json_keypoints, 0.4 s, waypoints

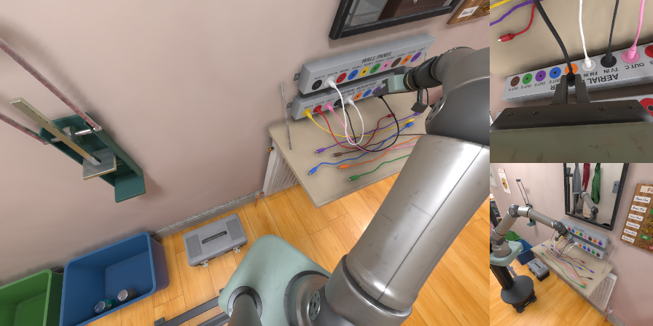R 743 126 1033, 42 40 -82, -70 71 -1, 12. Camera -12 190 1476, 42 31 -85, 59 -81 0
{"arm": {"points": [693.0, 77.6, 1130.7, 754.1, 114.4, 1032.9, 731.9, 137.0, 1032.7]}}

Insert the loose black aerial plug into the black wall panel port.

{"arm": {"points": [570.2, 145.0, 1197.9, 620.2, 193.5, 1099.6, 604.3, 205.6, 1099.6]}}
